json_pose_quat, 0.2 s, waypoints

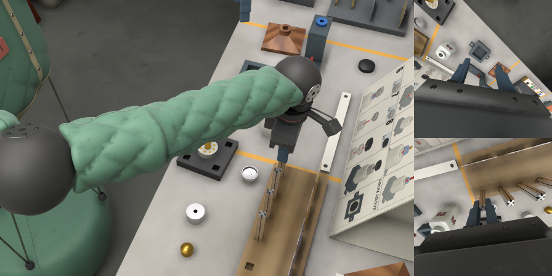R 810 -60 900, 0 -1 -100, -2 -100 0, 13. L 643 185 1041, 0 0 -100, -44 90 0, 56. Camera 886 -810 1873, -19 59 -78, 95 31 0
{"right": {"position": [0.810, -0.060, 0.900], "rotation": [0.003, 1.000, -0.010, 0.001], "gripper": 0.013}, "left": {"position": [0.643, 0.185, 1.041], "rotation": [0.002, -0.224, 0.974, -0.001], "gripper": 0.056}}

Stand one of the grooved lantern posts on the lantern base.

{"right": {"position": [0.810, -0.060, 0.902], "rotation": [0.001, 1.000, -0.011, 0.002], "gripper": 0.000}}
